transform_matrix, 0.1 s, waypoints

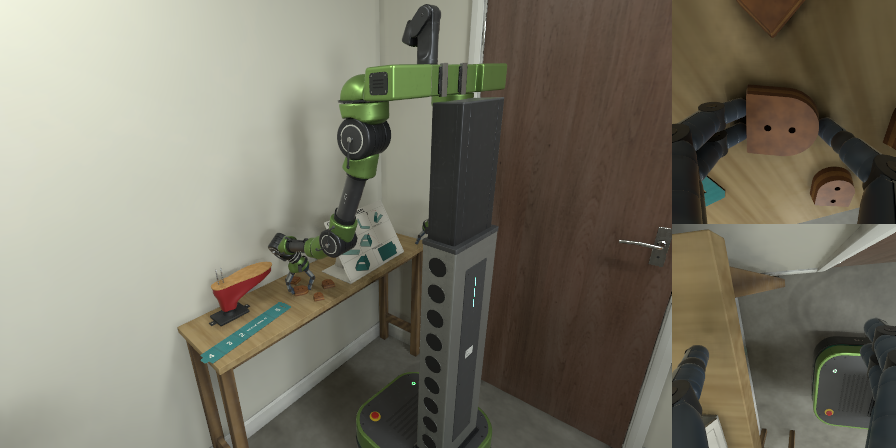R 342 -492 23, 12 -10 -99, -99 -10 -11, 126, tips 0 -75 146, 12 74 147, -12 74 147. L 501 223 16, 0 0 -100, -44 -90 0, 56, tips 0 36 145, 12 -37 146, -12 -37 146. Base. Camera -667 959 830, 72 -59 -36, -65 -76 -6
right matrix: 0.084 -0.989 0.119 0.342 -0.990 -0.096 -0.102 -0.492 0.112 -0.109 -0.988 0.023; gripper: 0.126; thumb: 0.000 -0.075 0.146; index: 0.012 0.074 0.147; middle: -0.012 0.074 0.147
left matrix: 0.898 -0.440 0.002 0.501 -0.440 -0.898 0.003 0.223 0.000 -0.004 -1.000 0.016; gripper: 0.056; thumb: 0.000 0.036 0.145; index: 0.012 -0.037 0.146; middle: -0.012 -0.037 0.146
base: 0.000 0.000 0.000

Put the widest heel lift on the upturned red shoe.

right matrix: 0.084 -0.989 0.120 0.342 -0.990 -0.096 -0.103 -0.492 0.113 -0.110 -0.987 0.024
left matrix: 0.898 -0.441 -0.001 0.500 -0.441 -0.898 -0.001 0.223 -0.001 0.001 -1.000 0.026; gripper: 0.040; thumb: 0.000 0.006 0.135; index: 0.012 -0.011 0.140; middle: -0.012 -0.012 0.140
